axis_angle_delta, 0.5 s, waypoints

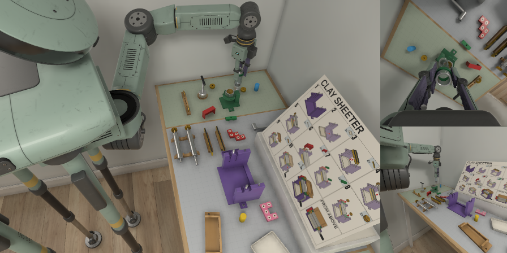R 736 147 173, 1 0 -100, -91 -40 -1, 31. Base. Camera 207 -512 877, 26 56 -79, 90 -43 -1

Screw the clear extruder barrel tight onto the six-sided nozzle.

position: -2.4 1.4 -1.1; rotation: -0.01 0.02 1.00 16.3; gripper: 2.7
